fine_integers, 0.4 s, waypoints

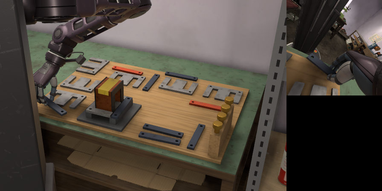R 342 -101 49, 1 2 -100, -62 78 1, 14, tips 13 23 105, 19 50 106, 5 50 105, -8 36 48, -18 35 43. Base. Camera -756 -202 700, 85 -15 -51, -17 -98 1
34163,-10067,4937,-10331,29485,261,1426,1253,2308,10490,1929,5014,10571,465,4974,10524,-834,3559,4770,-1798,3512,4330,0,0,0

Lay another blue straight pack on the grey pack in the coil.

36634,-16315,7006,-4898,31001,-25,0,1506,4924,9526,1767,3859,10143,465,3872,9924,-840,3570,4738,-1798,3512,4230,-10,6,0
